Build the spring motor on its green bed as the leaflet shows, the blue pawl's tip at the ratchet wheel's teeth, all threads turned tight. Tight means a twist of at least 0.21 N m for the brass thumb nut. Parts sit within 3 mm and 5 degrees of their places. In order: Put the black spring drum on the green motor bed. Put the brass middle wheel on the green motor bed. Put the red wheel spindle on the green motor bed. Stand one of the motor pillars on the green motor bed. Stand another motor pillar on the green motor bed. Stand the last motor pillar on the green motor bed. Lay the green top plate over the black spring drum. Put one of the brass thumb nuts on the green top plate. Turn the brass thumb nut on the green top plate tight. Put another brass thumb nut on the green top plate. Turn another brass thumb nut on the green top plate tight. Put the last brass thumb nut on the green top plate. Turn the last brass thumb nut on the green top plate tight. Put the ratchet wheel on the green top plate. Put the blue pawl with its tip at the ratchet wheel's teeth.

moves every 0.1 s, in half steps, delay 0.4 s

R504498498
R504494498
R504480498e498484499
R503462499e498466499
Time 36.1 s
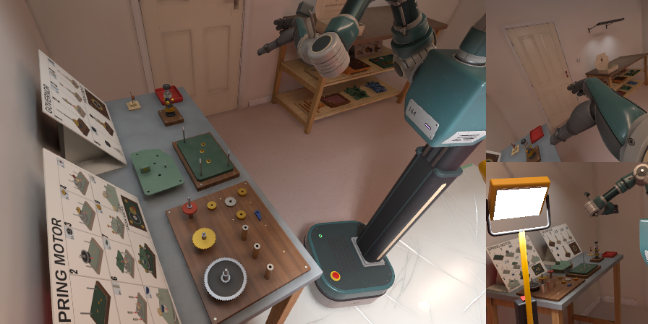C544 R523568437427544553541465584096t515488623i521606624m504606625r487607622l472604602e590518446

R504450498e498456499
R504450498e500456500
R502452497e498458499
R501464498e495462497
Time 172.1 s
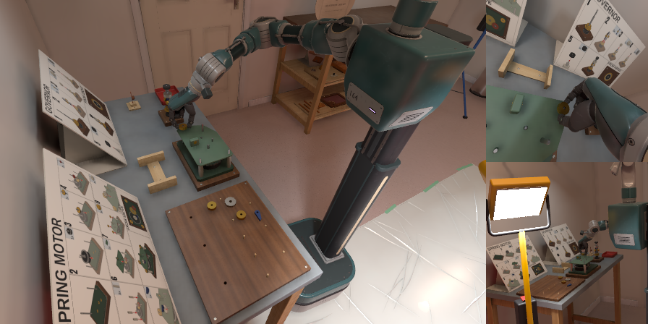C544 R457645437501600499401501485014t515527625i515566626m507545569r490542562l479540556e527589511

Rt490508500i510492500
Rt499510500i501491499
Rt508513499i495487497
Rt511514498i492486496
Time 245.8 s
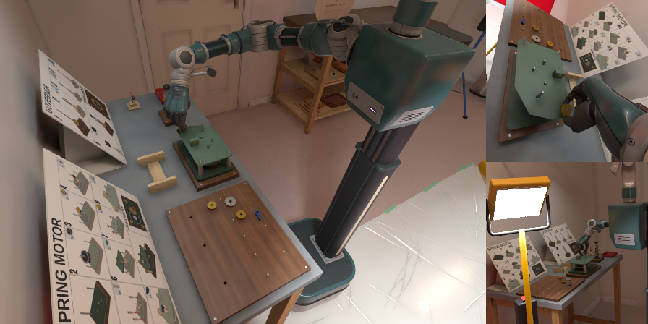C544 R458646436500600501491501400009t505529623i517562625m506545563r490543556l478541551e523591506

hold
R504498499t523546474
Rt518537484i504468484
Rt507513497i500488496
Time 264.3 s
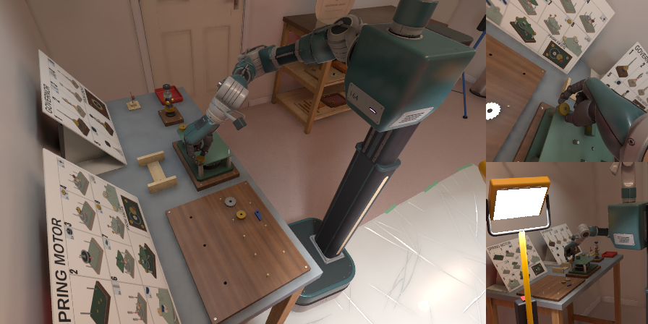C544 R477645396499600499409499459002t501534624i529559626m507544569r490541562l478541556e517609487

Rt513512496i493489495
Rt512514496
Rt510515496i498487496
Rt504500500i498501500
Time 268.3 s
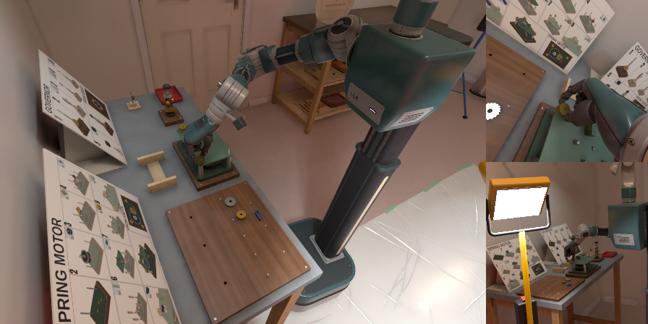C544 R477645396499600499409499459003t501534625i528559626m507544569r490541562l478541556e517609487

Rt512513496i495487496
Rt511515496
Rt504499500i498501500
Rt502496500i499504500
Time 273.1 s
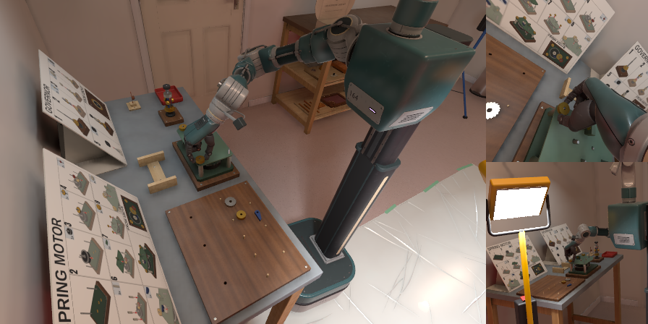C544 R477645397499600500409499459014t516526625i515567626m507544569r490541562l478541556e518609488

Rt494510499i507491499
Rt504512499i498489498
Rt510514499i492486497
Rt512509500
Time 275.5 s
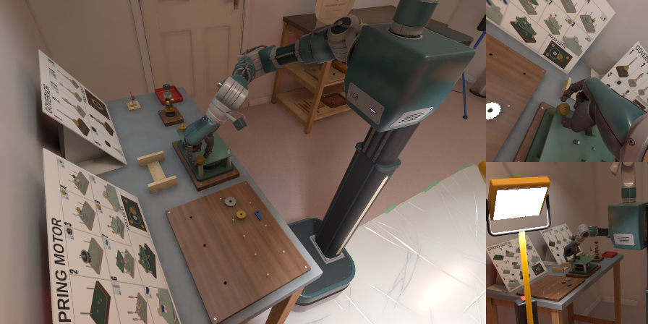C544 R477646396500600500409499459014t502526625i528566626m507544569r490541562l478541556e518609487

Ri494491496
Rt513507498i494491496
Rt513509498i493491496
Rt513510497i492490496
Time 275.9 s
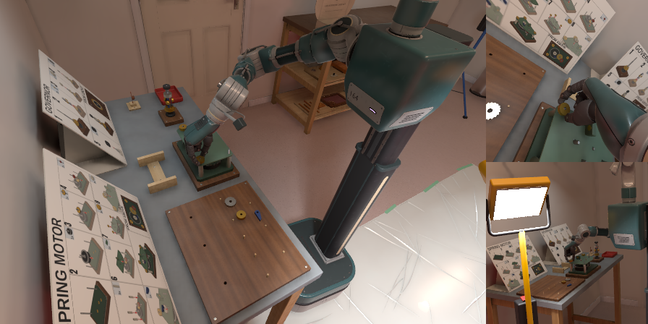C544 R477646396500600500409499459002t501535624i529558625m507544569r490541562l478541556e518609487

Rt513511496i493489495
Rt513513496i494488496
Rt511514495
Ri498486496
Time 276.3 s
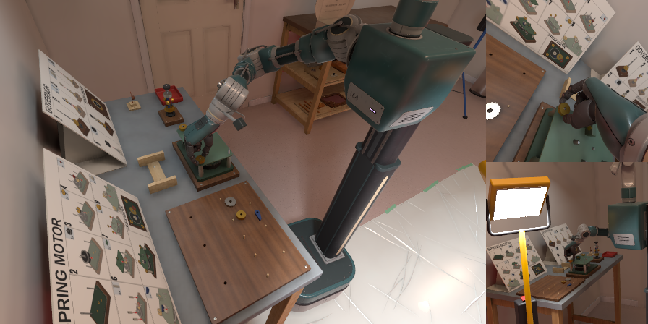C544 R477646396500600500409499459006t504531624i526561626m507544569r490541562l478541556e518609487

Rt504499500i498502500
Rt502495500i498505500
Rt500495500
Rt494498500i505502500
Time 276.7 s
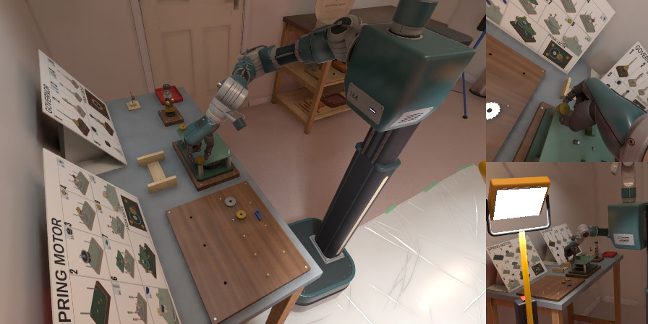C544 R477646397499600500409499459012t513528625i517565626m507544569r490541562l478541556e518609488

Rt487502500i512498500
Rt483507500i516494500
Rt487509499i513492499
Rt496510500i505491499
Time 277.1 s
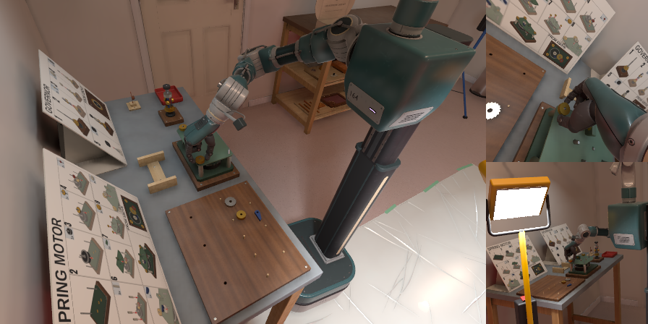C544 R477646396499600499409499459017t516524624i514569626m507544569r490541562l478541556e518609487

Rt505512499i496488497
Rt511514499i492486496
Rt512508499i493490497
Rt512507499
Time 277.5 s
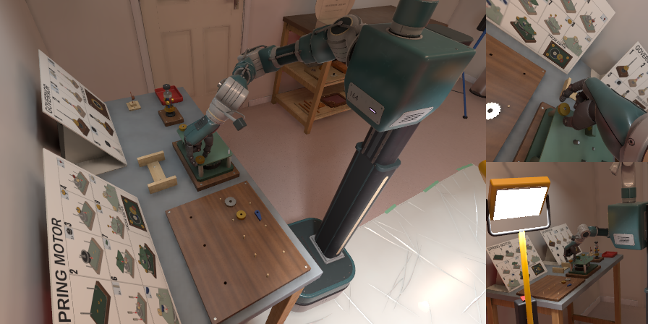C544 R477646396500600500409499459011t499528625i530564626m507544569r490541562l478541556e518609487

Ri494491496
Rt512509498i493490496
Rt513510497i493490495
Rt513511496i493489495
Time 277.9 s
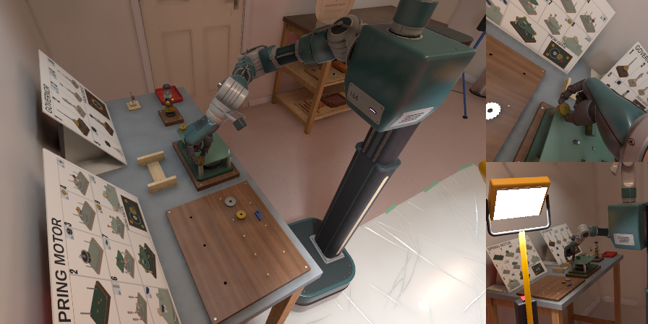C544 R477646396500600500409499459002t501535624i529558625m507544569r490541562l478541556e518609487

Rt513512496i494488496
Rt512514496i495487496
hold
Rt504500500i497501500
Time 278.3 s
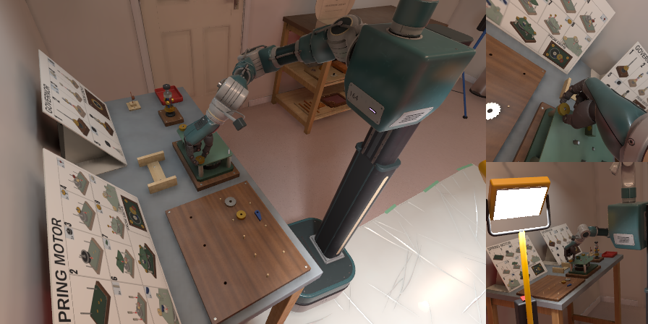C544 R477646396499600499409499459008t505530625i524562626m507544569r490541562l478541556e518609487

Rt502497500i499504500
Rt501495499i499505499
Rt498497499i503503499
Rt490500500i509500500
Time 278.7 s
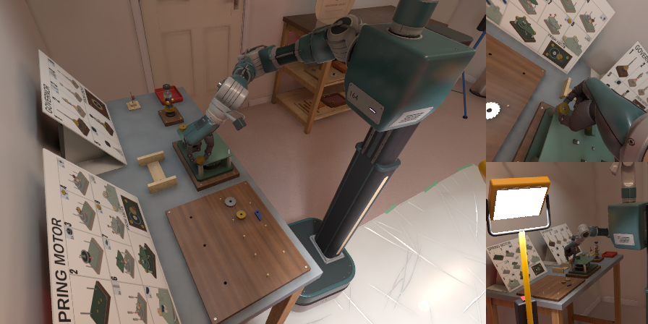C544 R477646397499600500409499459012t514528625i516565626m507544569r490541562l478541556e518609488

Rt484505500i515495500
Rt484508500i515492500
Rt492509500i508491500
Rt502511500i499490499
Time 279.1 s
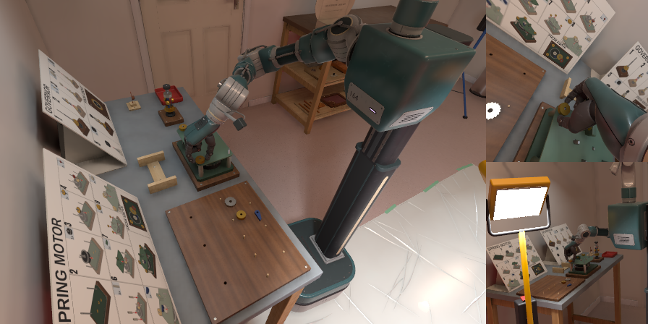C544 R477646396500600500409499459017t516524624i515568625m507544569r490541562l478541556e518609487

Rt510514499i493487497
Rt511513498i492487496
Rt512508499i494490497
Ri494491496
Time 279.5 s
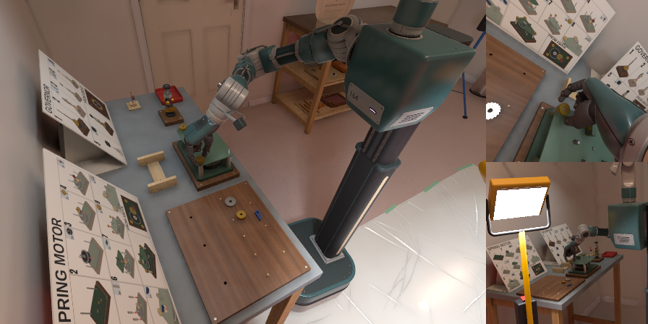C544 R477646396500600500409499459008t498530624i532562625m507544569r490541562l478541556e518609487

Rt513508498i494491495
Rt513509497i493490495
Rt513510496i493490495
Rt513511496i493489496
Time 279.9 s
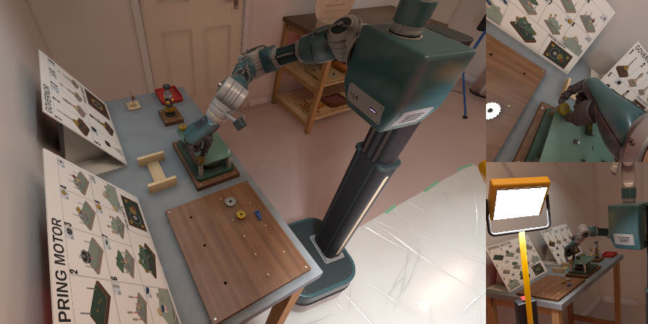C544 R477646396500600499409499459002t501534624i529559626m507544569r490541562l478541556e518609487

Rt512513496i494488496
Rt511515496
hold
Rt503498500i498502500
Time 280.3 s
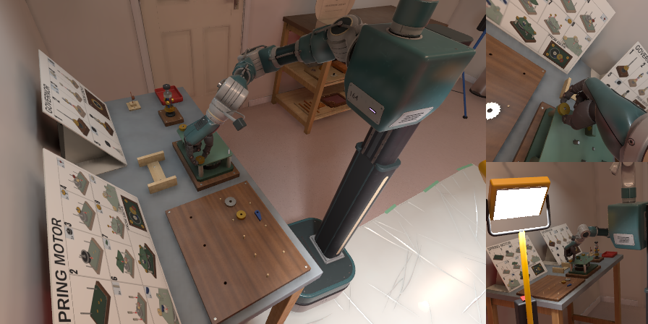C544 R477646396500600500409499459008t506530625i525562625m507544569r490541562l478541556e518609487

Rt502495499i499505500
Rt499496500i500505500
Rt493498500i506502500
Rt486503500i513497500
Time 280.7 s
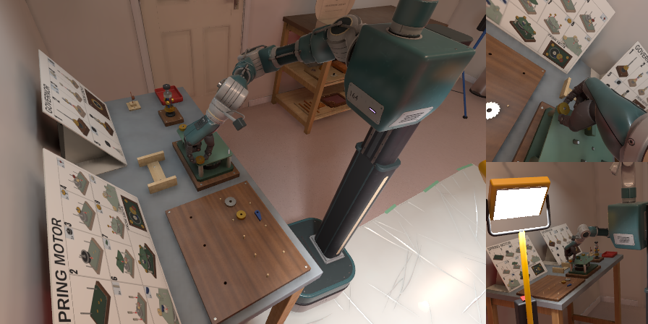C544 R477646397499600500409499459012t515528625i516565625m507544569r490541562l478541556e518609488

Rt483507500i515493500
Rt488509500i511492500
R503500500t498510500i503490499
Rt507513499i495488497
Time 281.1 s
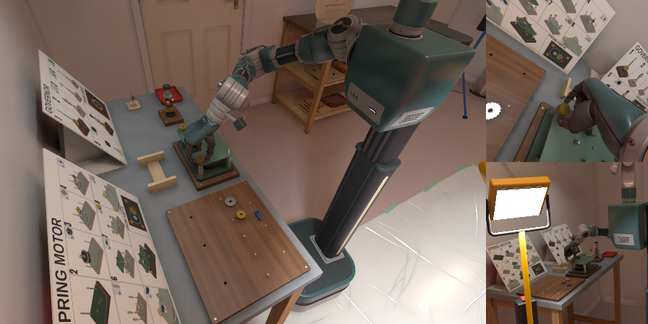C544 R477646396499600500409499459018t514523625i516569626m507544569r490541562l478541556e518609487

Rt511514498i492486496
Rt512508499i494490496
Ri494490496
Rt512507499i494490496
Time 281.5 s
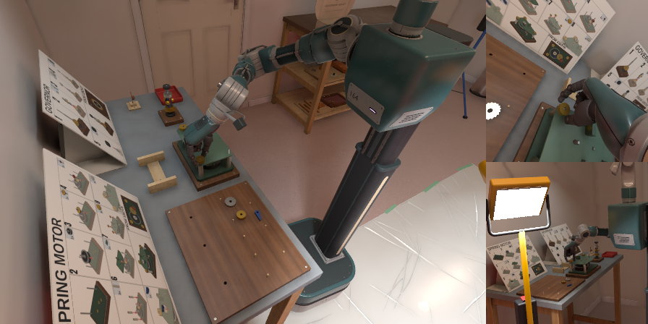C544 R477646396500600500409499459006t498531625i531561626m507544569r490541562l478541556e518609487

Rt512508498i492490496
Rt513509497
Rt514511496i493489495
Ri494488495
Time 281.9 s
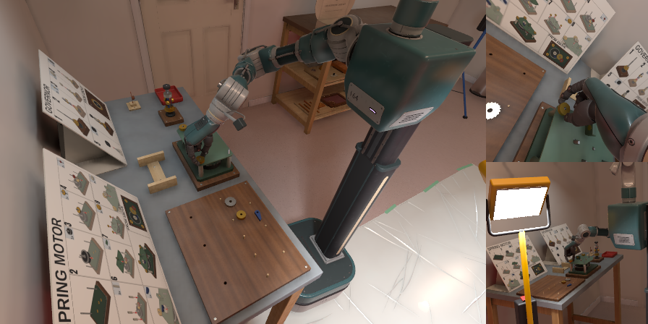C544 R477646396499600499409499459003t502534625i529559625m507544569r490541562l478541556e518609488

Rt512514495i495487495
hold
Rt504499500i498501500
Rt502496500i499504500
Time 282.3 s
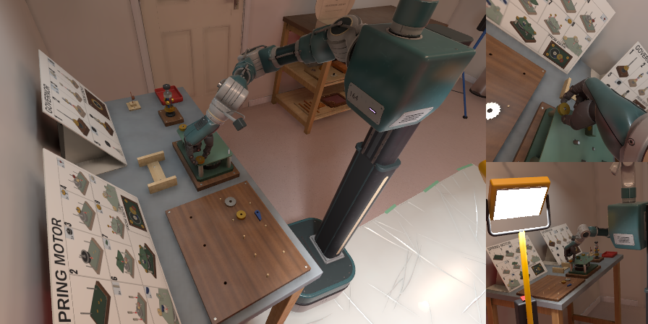C544 R477646396499600500409499459010t508529625i522563626m507544569r490541562l478541556e518609488

Rt500495500i499505500
Rt496497500i504503500
Rt488501500i510499500
Rt483506500i515494500
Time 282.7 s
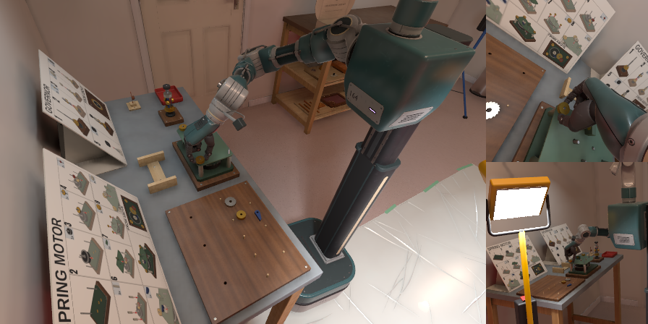C544 R477646397499600500409499459012t516527624i515565625m507544569r490541562l478541556e518609488

Rt485508500i514492500
Rt494510499i507491499
Rt504512499i498489498
Rt510514498i492486496
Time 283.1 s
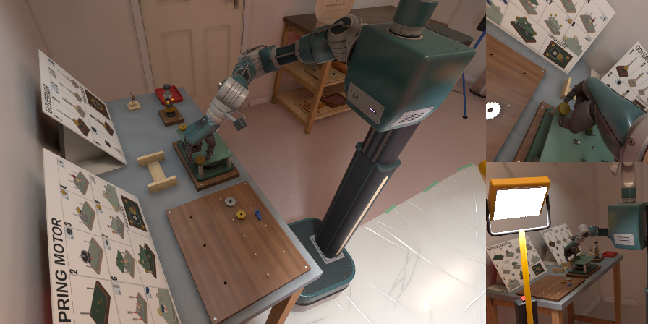C544 R477646396500600500409499459018t512523625i519569626m507544569r490541562l478541556e518609488

Rt512508500
Ri494490497
Rt512507499i494490496
Rt512508498i493490496
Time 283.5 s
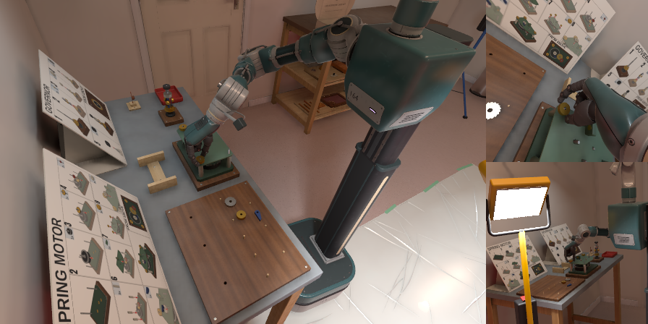C544 R477646396500600500409499459003t500534624i531559625m507544569r490541562l478541556e518609488

Rt512509497i492490495
Rt513510496i492489495
Rt513512496i493488495
Rt512513496i495487496
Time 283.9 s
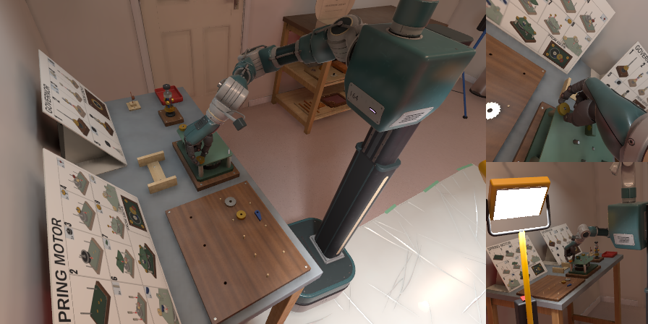C544 R477646396499600499409499459004t503533625i528560626m507544569r490541562l478541556e518609488

Rt510515496
Rt505500500i498501500
Rt502497500i498503500
Rt502495499i499504499
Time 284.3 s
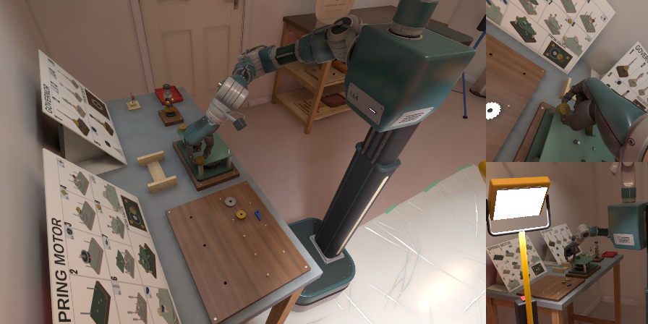C544 R477646396500600500409499459011t509528625i520564626m507544569r490541562l478541556e518609488

Rt498496499i501503499
Rt491499500i508501500
Rt484504500i514497500
Rt484508500i516493500
